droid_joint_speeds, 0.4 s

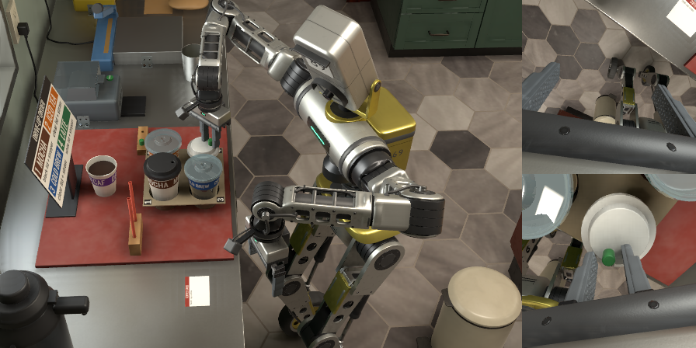R joints 122 65 -109 133 106 -89 40, 312 -231 138, 0 0 -100, 43 -90 0, 30. L joints -22 129 35 102 126 -89 31, 394 314 251, 0 0 -100, 0 -100 0, 110. Torso joints 435. Base. Camera 813 1167 1461, -30 -65 -70, -92 40 3

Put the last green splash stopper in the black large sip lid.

[0.07, 0.00, 0.08, -0.06, 0.12, -0.10, -0.07, 0.73, 0.00, 0.00, 0.00, 0.00, 0.00, 0.00, 0.00, 0.00, 0.000, 0.000, 0.000, 0.000]
